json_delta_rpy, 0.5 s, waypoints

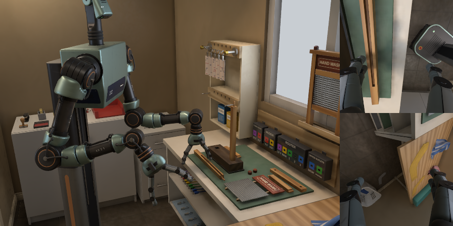R 420 -306 178, 60 -14 -79, 79 24 56, 126, tips 0 -80 142, 12 79 144, -12 79 144. L 452 213 58, 1 0 -100, -87 -50 -1, 126, tips 0 75 145, 12 -74 147, -12 -73 147. Base. Camera 629 -1334 803, -19 94 -30, 98 19 -3

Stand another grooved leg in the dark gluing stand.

{"right": {"position": {"x": -0.2, "y": 0.1, "z": 0.2}, "thumb": {"thumb_x": 0.0, "thumb_y": 0.4, "thumb_z": 0.7}, "index": {"index_x": 0.0, "index_y": 0.4, "index_z": -0.2}, "middle": {"middle_x": 0.0, "middle_y": 0.4, "middle_z": -0.2}}, "left": {"position": {"x": 8.4, "y": 8.4, "z": 16.2}, "rotation": {"roll": 1.8, "pitch": 1.5, "yaw": 0.1}, "grip": 0.91, "thumb": {"thumb_x": 0.0, "thumb_y": -18.0, "thumb_z": 0.2}, "index": {"index_x": 0.0, "index_y": -1.0, "index_z": 0.0}, "middle": {"middle_x": 0.0, "middle_y": -1.8, "middle_z": -0.3}}, "base": {"forward": -0.1, "left": 0.0, "turn_left": 0.0}}
